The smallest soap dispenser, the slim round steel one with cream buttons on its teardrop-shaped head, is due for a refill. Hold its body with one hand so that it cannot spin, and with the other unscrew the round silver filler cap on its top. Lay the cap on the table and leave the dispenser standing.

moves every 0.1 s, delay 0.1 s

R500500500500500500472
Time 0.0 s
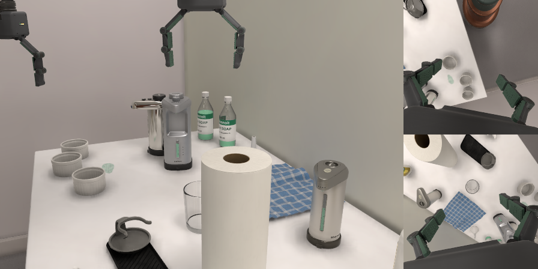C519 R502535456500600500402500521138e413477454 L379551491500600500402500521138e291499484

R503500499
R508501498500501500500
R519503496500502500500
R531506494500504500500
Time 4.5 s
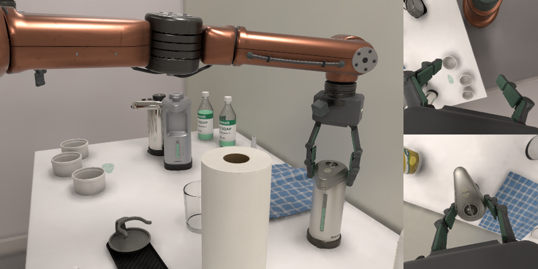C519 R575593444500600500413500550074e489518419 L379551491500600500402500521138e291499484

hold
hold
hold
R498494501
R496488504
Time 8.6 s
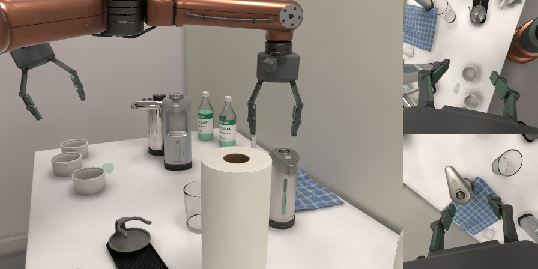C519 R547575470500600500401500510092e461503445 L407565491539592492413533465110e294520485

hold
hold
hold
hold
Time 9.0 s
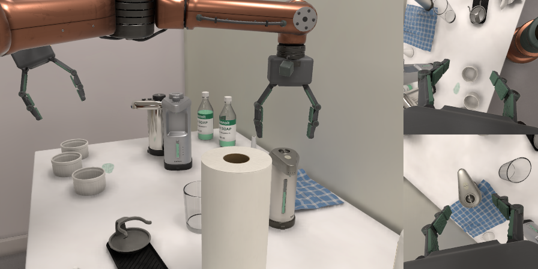C519 R552576465499600500400499504110e466504442 L407565491539592491413533465110e294520485

hold
R500510499500500500490
R500522499
R500536499
R500545499500501500460
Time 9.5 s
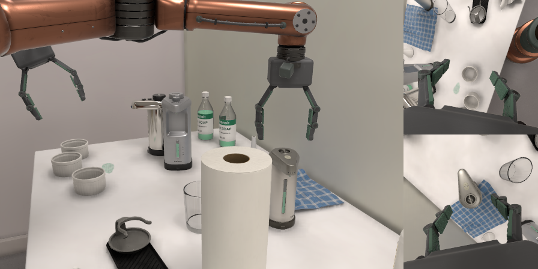C519 R552578465500600500400500504102e466505442 L407565491539592491413533465110e294520485

R500544499500501499460
R500539499501501500460
R500525500501501499460
R500513500501501500460
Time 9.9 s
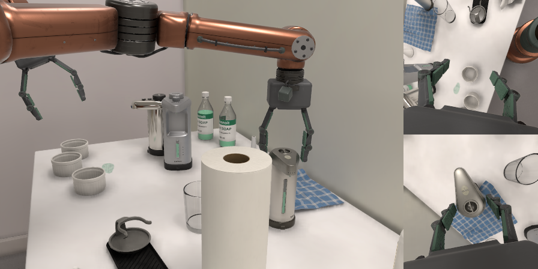C519 R552591465500600499400500505079e466513442 L407565491539592491413533465110e294520485

R500507500500500500490
R500506499500500500490
R500505500499500500490
R500503500 L501500500
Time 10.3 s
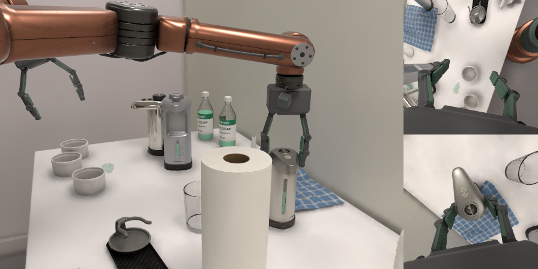C519 R552592465500600501400500505074e467514442 L407565491539592492413534465110e294520485

R500497500
R500490500
R500481499
R499474499
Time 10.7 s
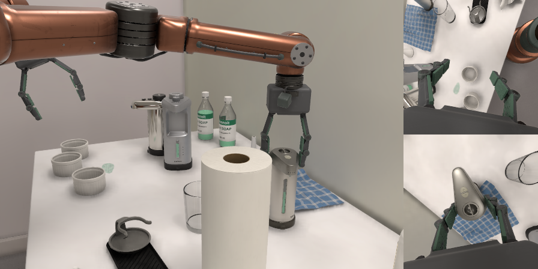C519 R552592465500600500400500505074e466514442 L407565491539592491413533465110e294520485

R499475499
R498482499
hold
hold
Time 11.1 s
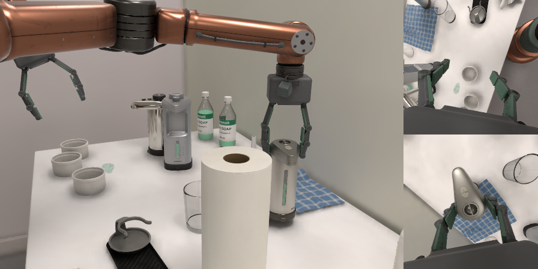C519 R552586465500600500400500505074e466510442 L407565491539592492413533465110e294519485

R500497500
hold
R498497500
R496497504500501500500
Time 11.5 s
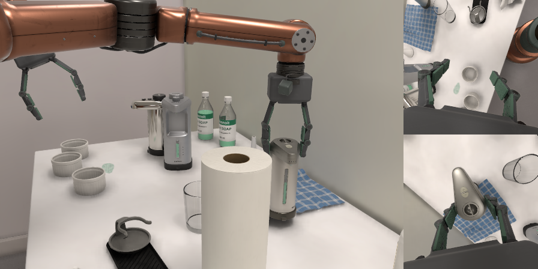C519 R552586465500600500400500505074e466510442 L407565491539592491413533465110e294519485

R492497509
R484496517500503500500
R476495525500505500500
R466495534500507500500
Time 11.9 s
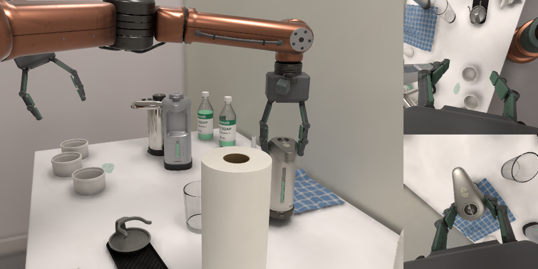C519 R551585467500600500400500506074e465510443 L407565491538592491413533465110e294519485

R459495540500508500500e467492519 L499500500
R453496544500509500500 L505503500498497498500
R448495544500510500500 L512506499496493495500
R444496542500510500500 L523513498491487491500
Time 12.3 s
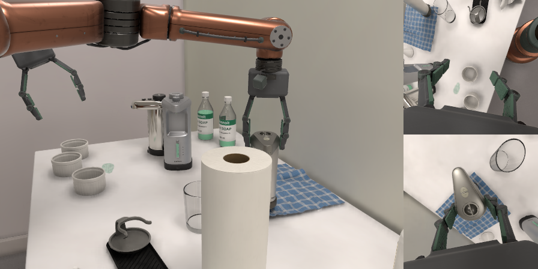C519 R540585478500600500401500514074e456508449 L407565491539592491413533464110e294519485

R440497539500510501500 L533519498487482487500
R437497534500510500500 L543525499483478484500
R435498528500510501500 L550529499480476483500
R432498519500510500500 L553532498478475482500
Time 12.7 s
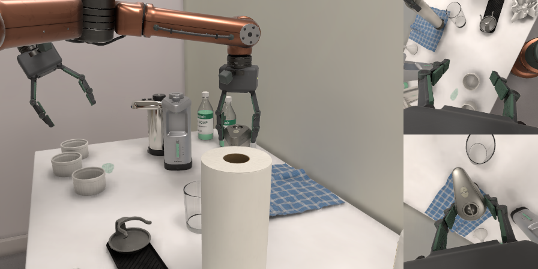C519 R523584490500600500403500524074e441507455 L416570491550586488423537448110e295527483

R431499511500510500500 L554533498477475482500
R430501501500510500500 L554535497475476482500
R431503492499510501500e430494505 L553536497474478482500e521559477
R435505484499510501500e434495501 L552537496473479482500e524558474
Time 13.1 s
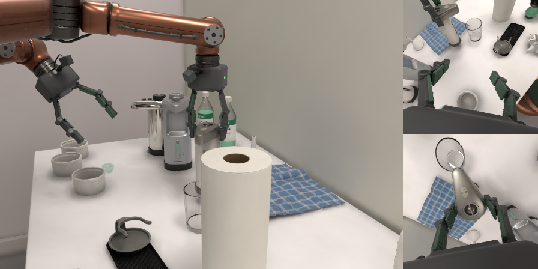C519 R503584495501600501406500535074e420505459 L432580491567572484446533423110e301543479

R442507478499509501500e440497498 L551537495472481483500e526554471
R452509475499508501500e448499497 L547535495473483484500
R461511475499507501500e458502496 L541531494475486486500e519533477
R473512480499505501500e472504496 L532526495480489489500e523531474
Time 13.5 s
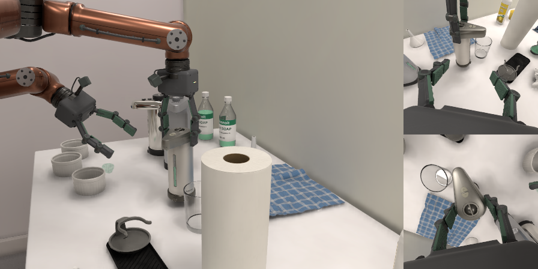C519 R484587489500600501410500544074e401505459 L448591490582554481468516407110e309559471

R483513486499504501500e484507498 L523519496485492492500
R492510493e493506499 L514511498491495495500
R496509496e498506500 L507507498
R498506498e499503500
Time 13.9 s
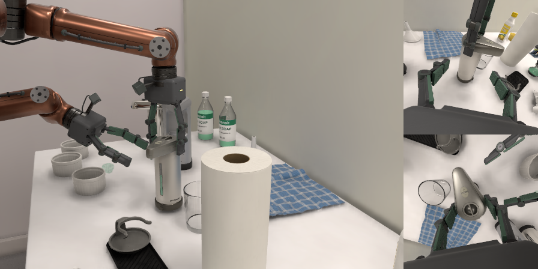C519 R478591484500600500412499548074e394506458 L456598488589542480478501402110e315568465

R499504499500500499525e500500500
Re500499500
hold
hold
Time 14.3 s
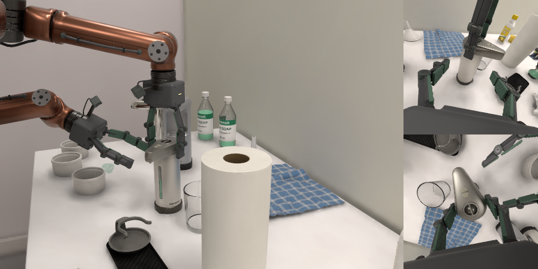C519 R477592484500600500412500548081e394507458 L457598488589541481479500402110e316568464

hold
hold
hold
R499498500
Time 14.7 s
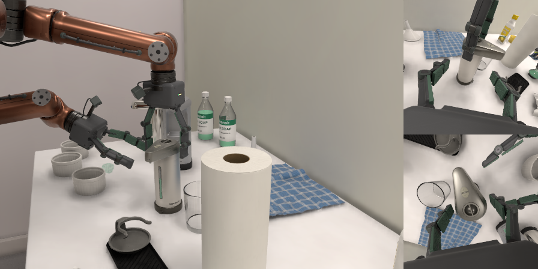C519 R477593484500600500412500548099e394507458 L457599488589541481479500402110e316568463

R500495500
R500487500
R500478500
R500470499
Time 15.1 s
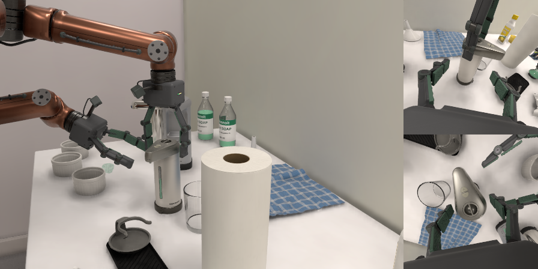C519 R477592484500600500412500548099e393506458 L457599488589541481479500402110e316568464

R499465499
R500466499
R499470500500500500460
R500478500500500500460
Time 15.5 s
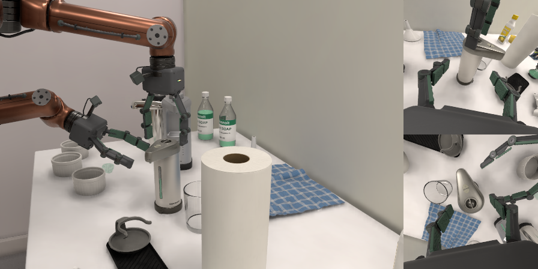C519 R477583484500600500412500548099e392501457 L457598488589541481479500402110e316568464

R500486500500500500460
R500492500500500501460
R500496500500500501460
R500499500500500500461
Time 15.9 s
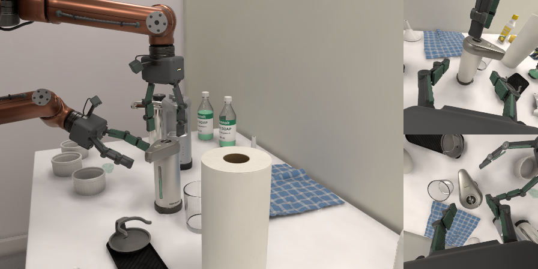C519 R477577484500600500412500548077e392499457 L457599488589541481479500402110e316568464

hold
hold
hold
hold
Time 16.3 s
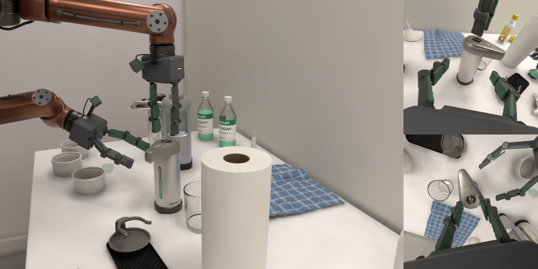C519 R477577484500600500413500548041e392499457 L457599488589541481479500402110e316568464

hold
R499499500500503500500 L508503498
R499499500500505500500 L516507496
R499499500500510500500 L528512493
R500500499500513500500 L537516491
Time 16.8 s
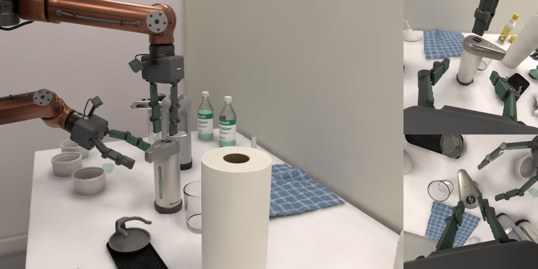C519 R477577484500600500413500550038e392499457 L458599488589541481479500402110e318568463

R501500499500516500500 L542519490
R500500499500517500500 L542519490500499500460
R500500500500517500500 L535516492500499500460
R500500500500516500500 L527512494500499500460
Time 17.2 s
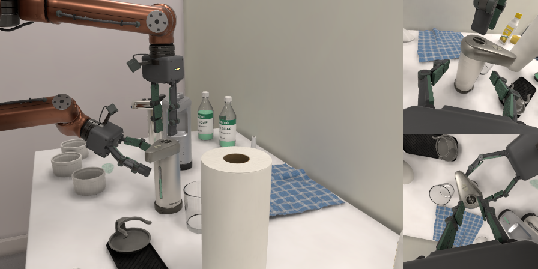C519 R477577484500600500422500562038e392499457 L470604486589540480479500402110e331566458

R500500500500514500500 L516507496501500500460
R499499500500511500500 L508503498501500500460
R499499500 L503501499501500501460
L500500500500500501460
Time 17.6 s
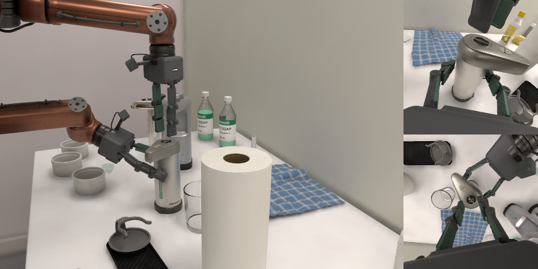C519 R477577484500600500432500574038e392500457 L477607484589540481479500402080e340564454

L500500499500500500460
L500500499500500500490
L500500499500500500490
L500500500500500500490
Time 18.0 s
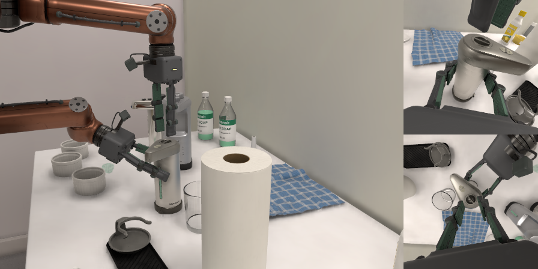C519 R477577484500600500434500575038e392500457 L477607484589541481479500402069e340563454

hold
hold
hold
hold
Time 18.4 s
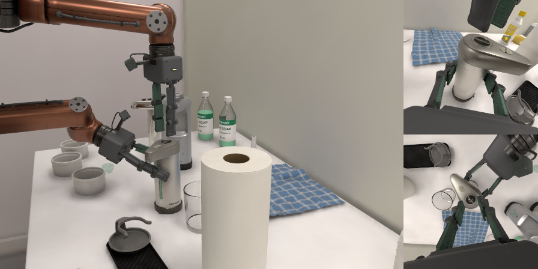C519 R477577484500600500434500575038e392500457 L477607484589541481479500402068e340563454

R500503499500500500486
R500507499
R500511499
R500513499
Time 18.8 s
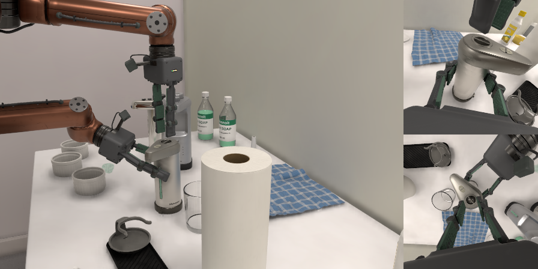C519 R477578484500600500434500575030e392500457 L477607484589541481479500402068e341563454

R500513500
R500512500e503503501
R500510500
R500510500
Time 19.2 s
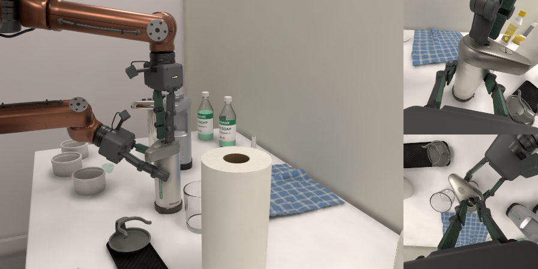C519 R477582484500600500434500575024e392502457 L477607484589541481479500402068e340563454

R500509500
R500511500
R500514500
R500517500
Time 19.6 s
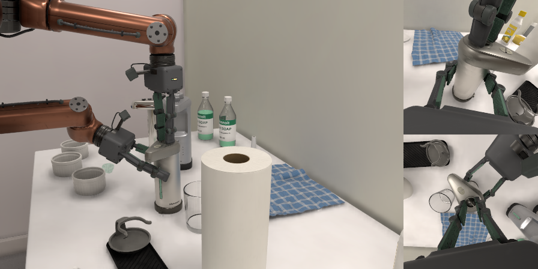C519 R477583484500600500434500575024e393502457 L477607484589541481479500402068e341563454

R500519500500496501500
R500521500500492501500
R500523500499485501500
R500524500499478500500
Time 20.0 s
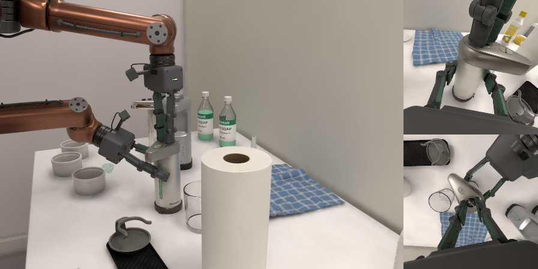C519 R477583484500600501432500573024e393503457 L477608484589541482480500402068e341563454

R500524500499468500500
R500524499500458500500
R500523499499446501500e501508501
R500522499499436501500e502507501
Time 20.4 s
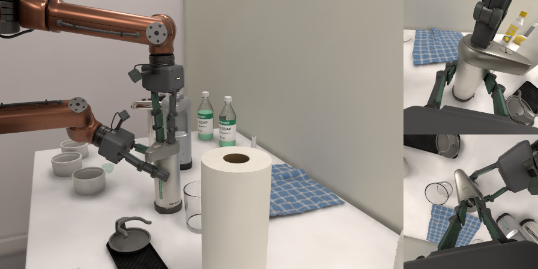C519 R477583484501600501413500549025e393503457 L477607484590541482480500402068e341563454

R500522500499429501500e502506501
R500521500499425500500e501507501
R500520500499423500500e501507501
R500519500499423500500e501508501
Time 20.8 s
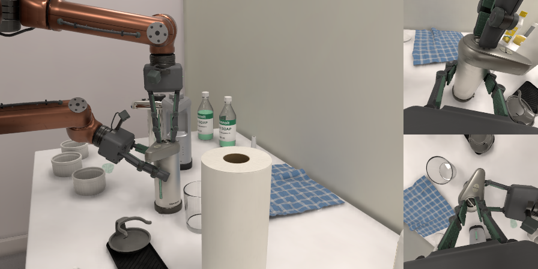C519 R477582484500600501402500480025e393502457 L477607484590541482480500402068e341563454

R499519499499423500500e501508501
R499518499499423500500e501507501
R499517499499423500500e499504500
R499517499499423500500
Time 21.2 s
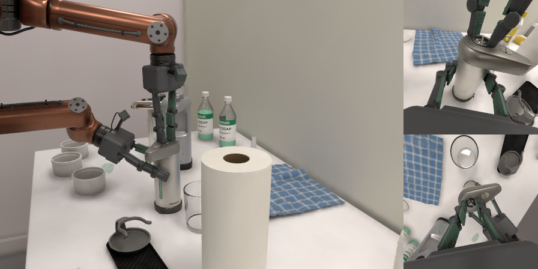C519 R478582484500600501445501417024e393501457 L477607484589541482480500402068e341563454

R499516499499423500500
R499515499499423500500
R499514498499422500500
R499514498499422500500e502502501
